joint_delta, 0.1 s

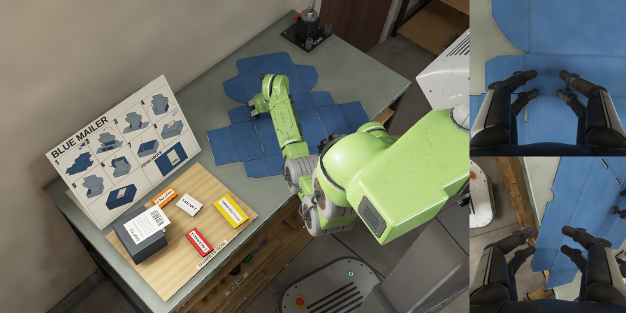R joints -39 -68 79 90 14 -93 59, 364 -43 58, 45 7 -89, 88 13 45, 45, tips 18 -30 147, 18 30 147, -18 30 146, -18 -30 146. L joints -15 10 43 46 26 -89 118, 656 42 25, 40 -10 -91, -24 -97 0, 33, tips 18 25 147, 18 -24 146, -18 -23 146, -18 23 146. Torso joints 744. Base. Camera -248 629 1338, 49 -26 -83, -47 -89 0

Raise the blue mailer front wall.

R502502501498502499499501t500500500i500500500m500500500r500500500 L500503493495498507497501t500500500i500499500m500496501r500503501 B500500500
